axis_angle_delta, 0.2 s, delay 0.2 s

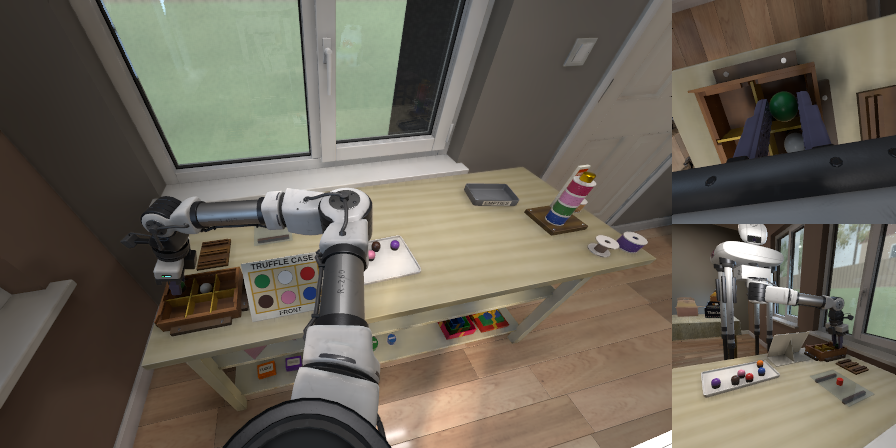R 717 266 817, 1 27 -96, 100 -5 0, 27. Base. Camera 250 -22 1371, 71 -19 -68, -26 -97 0

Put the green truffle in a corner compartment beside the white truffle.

position: 0.0 0.0 -2.6; rotation: 0.53 -0.64 -0.56 0.1; gripper: 2.6
base: 0.0 0.0 0.0
